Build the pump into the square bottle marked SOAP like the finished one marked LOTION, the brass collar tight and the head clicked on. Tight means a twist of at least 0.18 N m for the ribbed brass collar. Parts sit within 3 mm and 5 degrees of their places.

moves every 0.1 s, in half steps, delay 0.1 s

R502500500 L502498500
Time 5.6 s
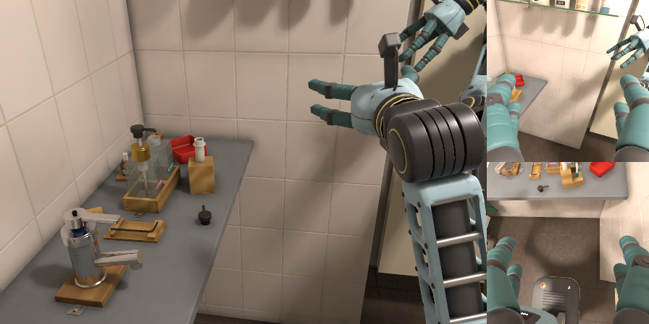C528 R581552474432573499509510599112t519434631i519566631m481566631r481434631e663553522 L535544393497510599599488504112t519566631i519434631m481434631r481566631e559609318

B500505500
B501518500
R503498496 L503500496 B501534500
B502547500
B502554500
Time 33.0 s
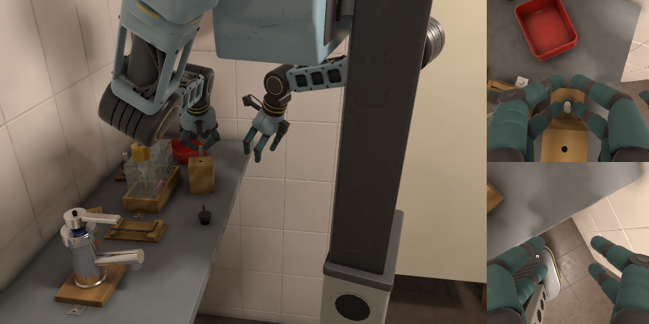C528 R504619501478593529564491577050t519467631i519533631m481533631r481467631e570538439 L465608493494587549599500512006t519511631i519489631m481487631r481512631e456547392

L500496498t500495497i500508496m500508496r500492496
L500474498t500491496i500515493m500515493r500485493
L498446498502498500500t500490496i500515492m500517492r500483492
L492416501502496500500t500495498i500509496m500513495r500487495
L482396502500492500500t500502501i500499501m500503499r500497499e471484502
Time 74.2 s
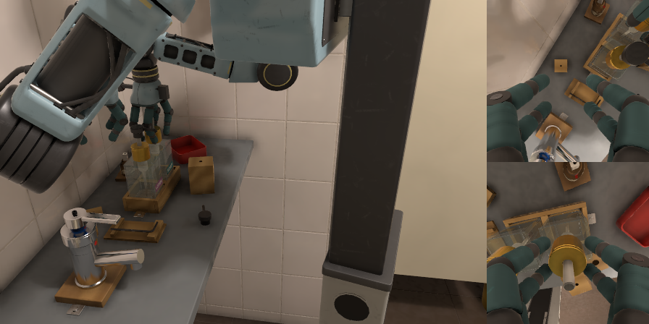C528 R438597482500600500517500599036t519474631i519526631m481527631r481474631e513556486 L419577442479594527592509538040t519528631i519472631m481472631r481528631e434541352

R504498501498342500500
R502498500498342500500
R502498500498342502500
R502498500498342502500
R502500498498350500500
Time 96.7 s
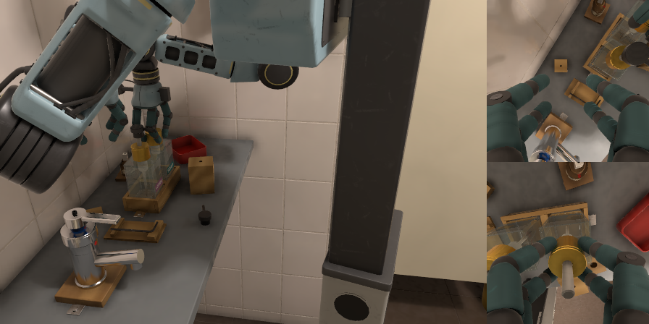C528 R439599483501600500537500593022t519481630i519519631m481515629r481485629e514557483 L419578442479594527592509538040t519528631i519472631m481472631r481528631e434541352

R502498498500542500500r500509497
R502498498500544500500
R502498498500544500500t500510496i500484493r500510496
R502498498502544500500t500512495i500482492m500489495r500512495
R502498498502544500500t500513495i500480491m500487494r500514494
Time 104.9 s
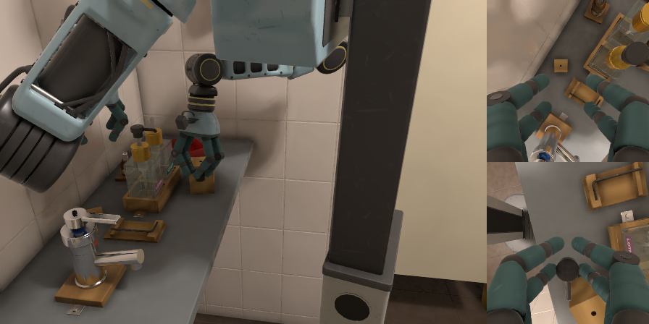C528 R465604454485595473412500548000t519492629i519508628m481520631r481480631e544552498 L419578442479594527592509538040t519528631i519472631m481472631r481528631e434541352

R464424570500578500500i500491496
R462424570500578498500t500501500i500498499m500483494r500517494e495506491
R459424567500578498500t500495502i500507503m500493498r500507498
R455424565502578500500t500494502i500509503m500494498r500506498
R449426562502578500500t500497501i500504501m500491497r500509497
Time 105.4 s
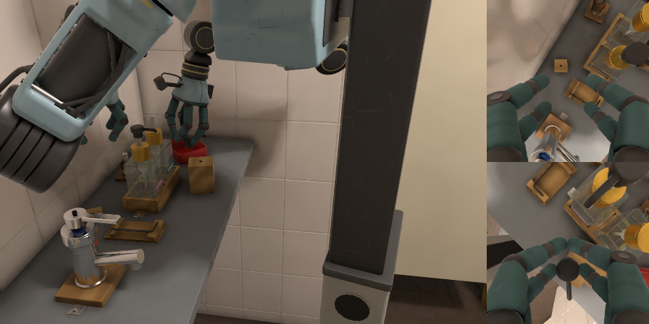C528 R457589468474595484449500586004t519490629i519510629m481520632r481479631e543553496 L419577442479594527592509538040t519528631i519472631m481472631r481528631e434541352

R445428561502578500500t500504498i500494497m500483494r500517494
R438432558500578500500t500509496i500487494m500478491r500522491
R432438553500576500500t500507497i500489495r500521492
R427448547502574500500i500493497r500521492
R426460538502568500500t500498501i500503501m500488496r500512496
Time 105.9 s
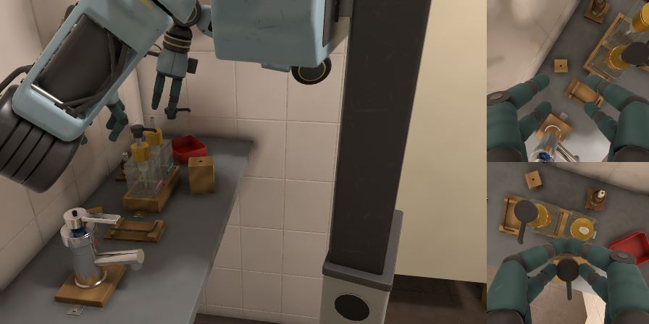C528 R444576480470595499499501600000t519493627i519506626m481519631r481480631e529557489 L419577442479594527592509538040t519528631i519472631m481472631r481528631e434541352

R436474528502554500500t500494503i500508504m500494499r500506499
R449486517502540500500i500508503m500494498
R468492510502524500500t500498501i500503501m500490497r500509497
Rt500505498i500493497m500483494r500517494
Rt500509496i500487494m500478491r500522491
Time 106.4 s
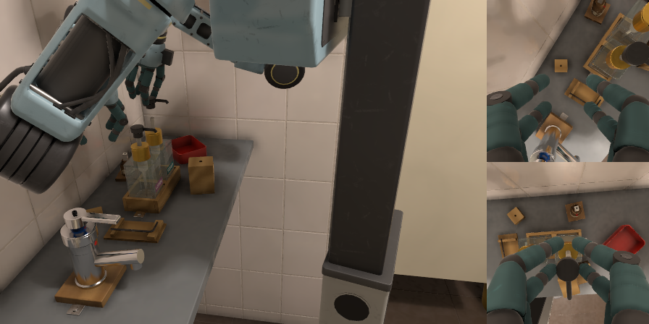C528 R434573484471595508526500597005t519490629i519511628m481520631r481480631e517557486 L419578442479594527592509538040t519528631i519472631m481472631r481528631e434541352

hold
Rt500504498i500493497r500521492
Rt500498501i500503501m500488496r500512496
R502504498t500494502i500508503m500494498r500506498
R502514500499500496500i500508503
R502522500497500492500t500501500i500499500m500487496r500513496
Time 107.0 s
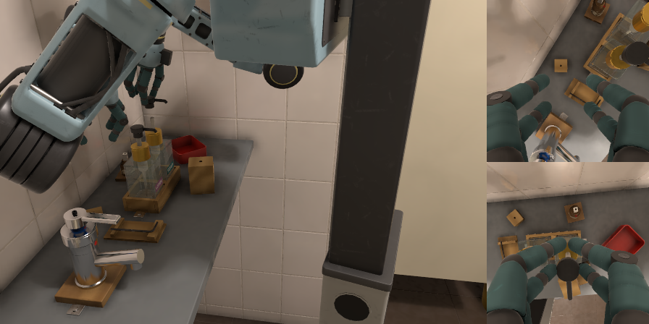C528 R434574484471595508526499596006t519489629i519511629m481520631r481479631e517557485 L419578442479594527592509538040t519528631i519472631m481472631r481528631e434541352

R500528500497500490500t500507497i500489496m500479492r500520493e491498505
R500528500497500492500t500508497i500488495m500478492r500521492
R500526498r500521492
R502524498t500501500i500498499m500483494r500517494
R502524498t500495502i500507503m500493498r500507498
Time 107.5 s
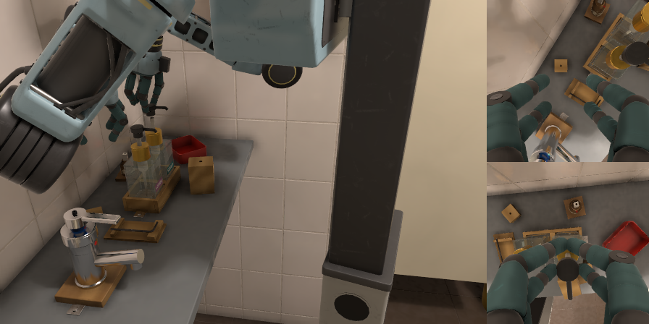C528 R434579484477597507526500596000t519493628i519506627m481519631r481480631e516557486 L419578442479594527592509538040t519528631i519472631m481472631r481528631e434541352

R502524498t500494502i500509503m500494498r500506499
R500524498t500497501i500504501m500491497r500509497
R500522498t500505498i500494497m500483494r500517494
Rt500509496i500487494m500478492r500521492
R502508500i500489495
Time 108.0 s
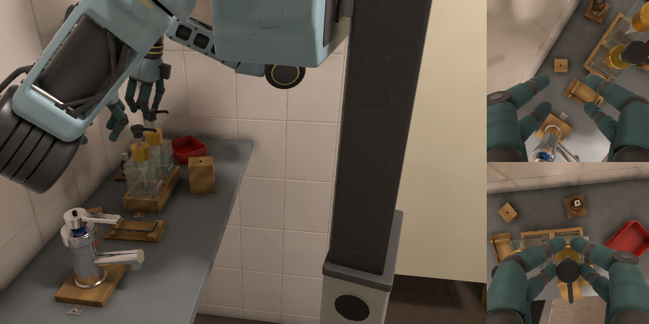C528 R434582484477597507526500596000t519493628i519506627m481520631r481481630e517557485 L419577442479594527592509538040t519528631i519472631m481472631r481528631e434541352

R502500500
R502498500t500498501i500502501m500487496r500511497
R502498498t500494502i500508503m500493498r500505499
R502498498t500494502i500508503
Rt500498501i500503501m500490498r500509498
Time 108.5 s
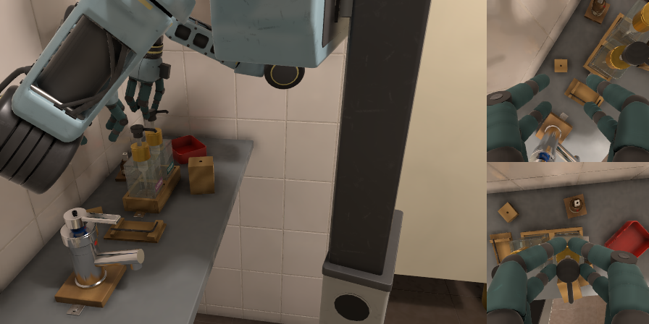C528 R434582484477597507526500596006t519489629i519511629m481521631r481480631e517557485 L419578442479594527592509538040t519528631i519472631m481472631r481528631e434542352

Rt500505498i500493497m500483494r500517494
Rt500509496i500487494m500478491r500521491
Rt500507497i500489495m500478492r500521492
Rt500498500i500500499m500485494r500514495
R502498498t500487503i500513504m500498499r500501499
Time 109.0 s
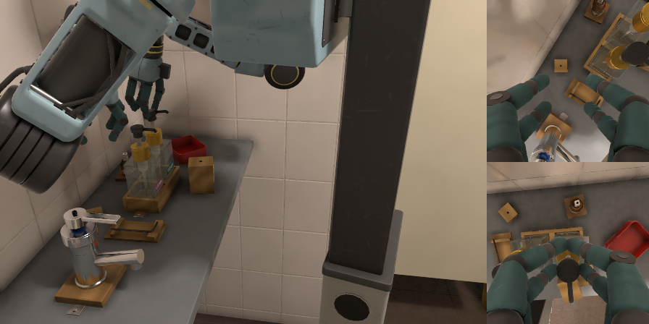C528 R434582484477597507526500596000t519493627i519506626m481520631r481481631e517557485 L419577442479594527592509538040t519528631i519472631m481472631r481528631e434541352

R500486500t500480504i500521505m500507500r500492500
R500474500t500483503i500520504m500508500r500491500
R500466500m500508500r500492500
R500466500m500504500r500496500
R500476498m500501500r500499500
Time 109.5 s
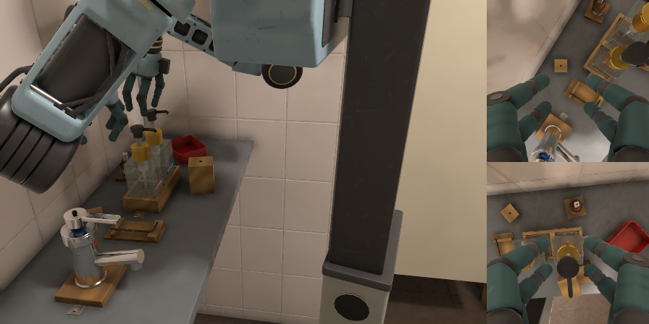C528 R433578484476597507526500596038t519473631i519527631m481529631r481471631e516557486 L419577442479594527592509538040t519528631i519472631m481472631r481528631e434541352

R502486498
hold
hold
hold
Rt500505500i500495500m500495500r500505500
hold
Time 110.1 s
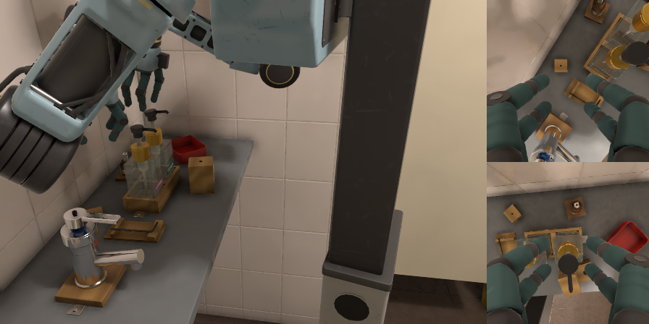C528 R433576484476597507526500596037t519473631i519527631m481528631r481472631e515557486 L419577442479594527592509538040t519528631i519472631m481472631r481528631e434541352

Rt500505500i500495500m500495500
Rt500505500i500495500m500495500r500504500
Rt500505500i500495500m500495500r500504500
Rt500505500i500495500m500495500r500504500
Rt500505500i500495500m500495500r500504500
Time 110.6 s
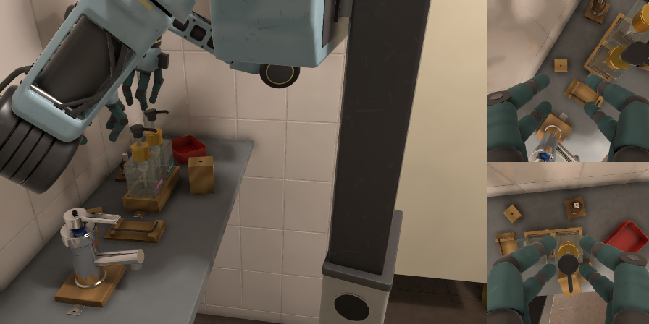C528 R433576484476597507526500596021t519482631i519519631m481520631r481479631e515557486 L419577442479594527592509538040t519528631i519472631m481472631r481528631e434541352

Rt500505500i500495500m500495500r500504500
Rt500505500i500495500m500495500r500504500
Rt500505500i500495500m500495500r500504500
Rt500505500i500495500m500495500r500504500
Rt500505500i500495500m500495500r500504500
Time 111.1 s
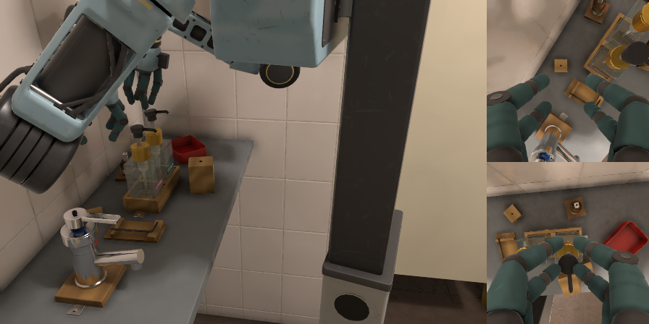C528 R433576484476597507526500596006t519490631i519512631m481513631r481485631e515557486 L419577442479594527592509538040t519528631i519472631m481472631r481528631e434541352

Rt500505500i500495500m500495500r500504500
R502500500t500505500i500495500m500495500r500504500
R502508500i500495500m500495500r500504500
R500518502m500495500r500504501
R500528502m500497500r500504500
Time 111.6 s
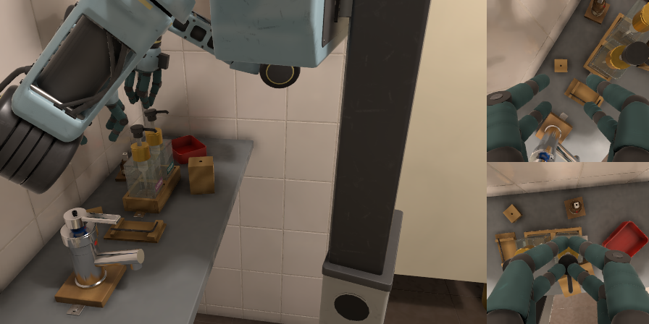C528 R433577484477597507526500596000t519494632i519508632m481506631r481490631e515557486 L419577442479594527592509538040t519528631i519472631m481472631r481528631e434541352

R500530500r500505500
R500532500t500503498i500495498m500497499r500503499
R500538500t500505498i500493497m500495498r500506498
R500538502t500505498
R500534502i500493497r500506498
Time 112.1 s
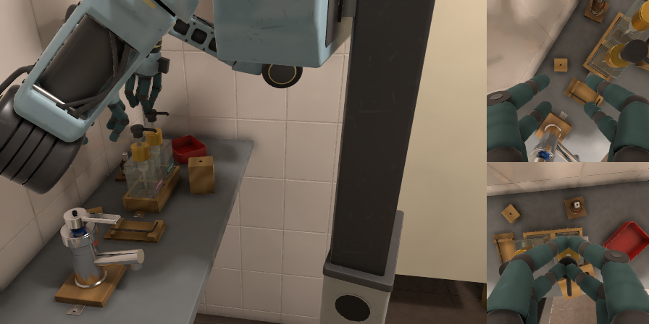C528 R433579484477597506526500596000t519495632i519507632m481502629r481491631e515557485 L420577441479594527592509538040t519528631i519472631m481472631r481528631e434541352

R499518504
R501504504
R501498504t500504498m500499501r500505499
R501492504i500494497
Rm500499500
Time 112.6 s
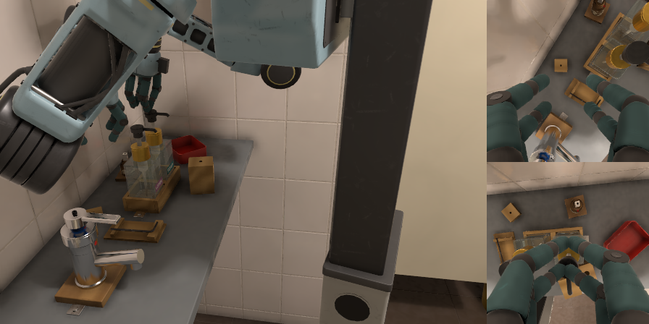C528 R433579484477597506526500596000t519495631i519507632m481502629r481490631e515557485 L419578442479594527592509538040t519528631i519472631m481472631r481528631e434542352

Rt500503498
R504496499
hold
hold
Ri500495498
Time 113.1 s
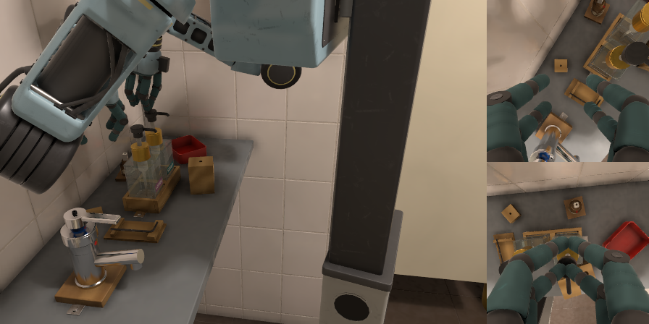C528 R433578484477597507526500596000t519494631i519507631m481504630r481491631e516557485 L419577442479594527592509538040t519528631i519472631m481472631r481528631e434541352

R502504500
R500510500
R500518500t500503499i500496498r500504498e503500506
R500524498m500498499
R500530500
R498536500
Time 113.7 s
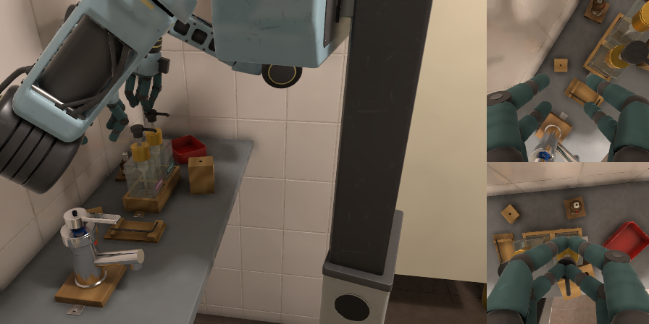C528 R433579484476597507526500596000t519494631i519507631m481502628r481490630e516557486 L419577441479594527592509538040t519528631i519472631m481472631r481528631e434541352

R498538502
R502538502t500502498m500500501
R504536503r500504500
R504536503
hold
